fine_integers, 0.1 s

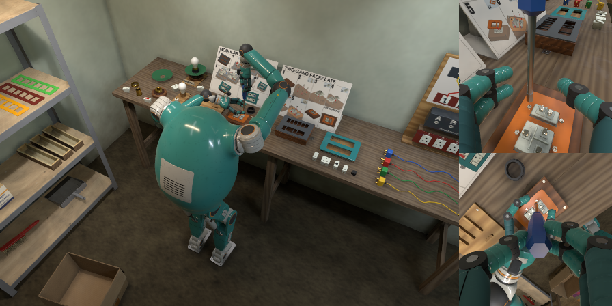R 499 30 1062, 0 1 -100, -61 -80 -1, 15, tips 0 -16 146, 12 17 146, -12 15 146. L 492 31 915, 37 -87 -33, -92 -39 -1, 50, tips 0 34 145, 12 -33 147, -12 -33 147. Base. Camera -874 -666 2171, 59 34 -73, 50 -87 0
49881,3011,106182,-29642,10004,-7,1464,0,-1564,14551,1151,1696,14589,-1151,1525,14615,49187,3127,91462,17892,-11927,12754,4980,0,3364,14536,1152,-3307,14655,-1151,-3346,14686,0,0,0

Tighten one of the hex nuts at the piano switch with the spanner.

49878,3012,105882,-29637,10018,30,45,0,-299,14057,1151,547,14178,-1152,1025,14471,49189,3129,91450,17895,-11928,12753,5042,0,3394,14541,1152,-3348,14594,-1151,-3358,14724,-7,-16,0
